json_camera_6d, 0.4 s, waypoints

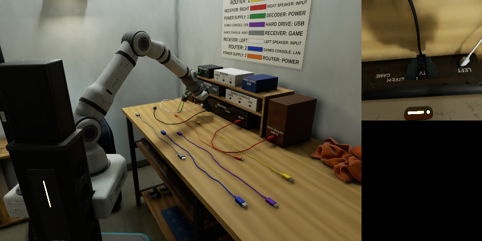R 159 -70 1403, 51 69 52, -44 -31 84, 19. Base. Camera 491, -3 -93 -36
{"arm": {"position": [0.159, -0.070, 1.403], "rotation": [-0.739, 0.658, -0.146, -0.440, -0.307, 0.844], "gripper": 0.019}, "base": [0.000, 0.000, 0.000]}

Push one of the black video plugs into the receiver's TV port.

{"arm": {"position": [0.180, -0.075, 1.410], "rotation": [-0.726, 0.675, -0.131, -0.440, -0.309, 0.843], "gripper": 0.000}, "base": [0.000, 0.000, 0.000]}
